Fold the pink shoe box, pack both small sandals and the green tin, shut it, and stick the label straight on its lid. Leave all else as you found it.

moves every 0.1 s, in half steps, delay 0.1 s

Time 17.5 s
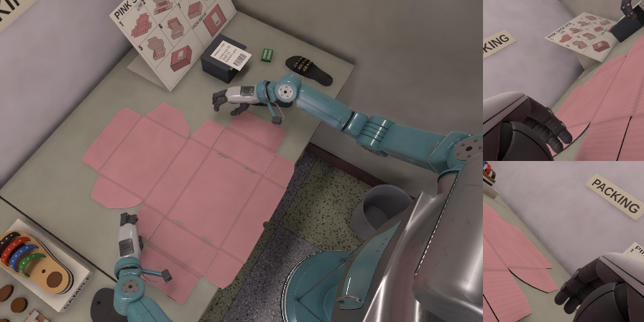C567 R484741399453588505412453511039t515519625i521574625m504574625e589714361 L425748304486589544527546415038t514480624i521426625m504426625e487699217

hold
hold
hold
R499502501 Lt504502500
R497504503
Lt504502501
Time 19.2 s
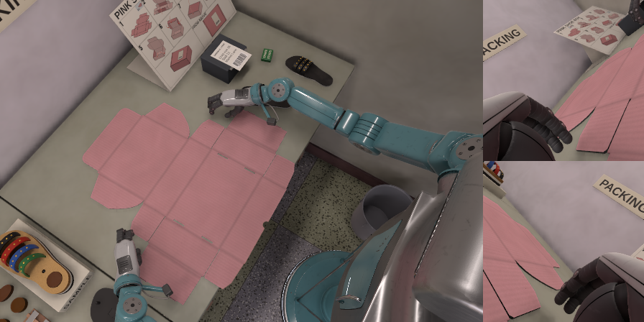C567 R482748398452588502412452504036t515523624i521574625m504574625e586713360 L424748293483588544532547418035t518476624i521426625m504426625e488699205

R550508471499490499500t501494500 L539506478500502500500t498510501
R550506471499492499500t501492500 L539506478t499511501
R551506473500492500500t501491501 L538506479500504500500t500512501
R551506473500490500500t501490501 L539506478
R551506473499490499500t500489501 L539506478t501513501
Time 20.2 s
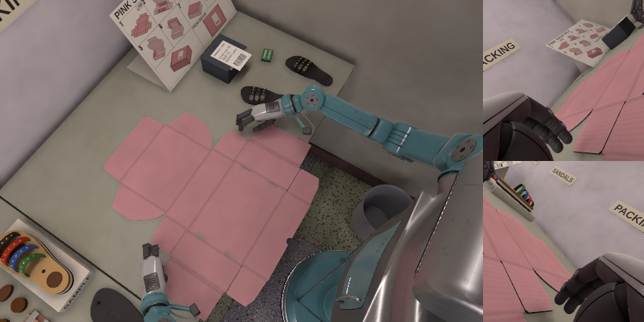C567 R505748384453588495412453491036t515523623i521574625m504574625e612721358 L443748283484588545529547417037t514479624i521426625m504426625e492695184

R528508486499496499500t500487501 L525506483500504500500t502513501
R519508488 L519506488
Rt500486501 L509506495499502499500t501513501
Rt501486501 Lt501513501
hold
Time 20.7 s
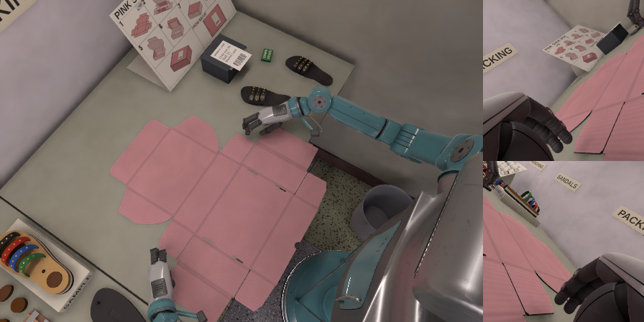C567 R510748381453588494413452488037t514521624i521574625m504574625e616721358 L447748281485588545527547416039t515480624i521426625m504426625e494694180

Rt501486501
Rt502486501 Le510514499
Le520530501
Rt502485500 Le527540503
Lt501512500e529544506
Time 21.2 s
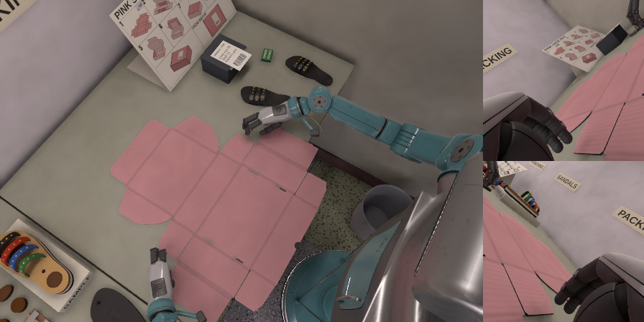C567 R510748381453588494413452488038t514521625i521574625m504574625e616721358 L447747281486588545527547416040t515481625i521426625m504426625e495697181

Le532548509
Le535550514
R507510499 Lt501511500e539552519
Rt502485501 Le541552525
L502508496499500501500e542552532
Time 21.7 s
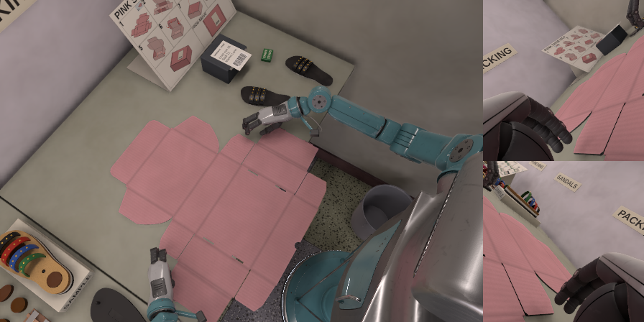C567 R510748381453588494413452488038t515521624i521574625m504574625e616721358 L447747281486588545527547416040t515481624i521426625m504426625e505711185

Le543552539
Rt502484500 Le543550545
Lt500510501e540544550
Le529530538
hold
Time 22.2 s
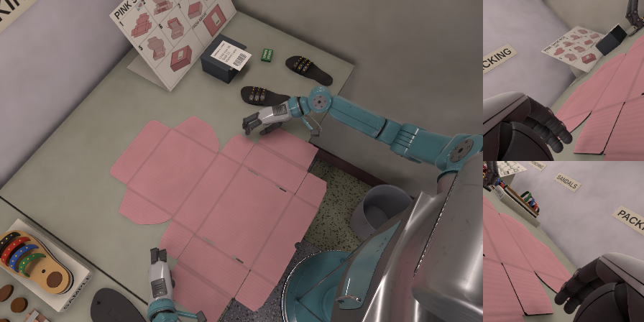C567 R510748381453588494413452488038t515520624i521574625m504574625e616721358 L447747281486588545526547416040t515481624i521426625m504426625e514721194

Rt502484501
hold
Lt500510500
R503506497500498497500t502481500i500503500m500504500 L499506499
R493484490502498493500t502474499i500509500m500509500 L484488503503508500500
R483464475502496487500t502467497i500514500m500514500 L470468506507516499500
